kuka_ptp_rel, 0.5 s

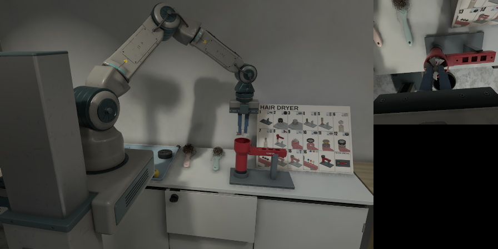R joints 20 48 -39 91 36 54 -73, 451 -407 213, 0 0 -100, 2 -100 0, 12. Torso joints 585. Base. Camera -568 -400 557, 93 20 -31, 21 -98 -2

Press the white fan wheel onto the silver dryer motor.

PTP_REL {A1 1.51, A2 1.77, A3 1.80, A4 1.32, A5 1.29, A6 -3.20, A7 -1.74}
GRIP(7.2)
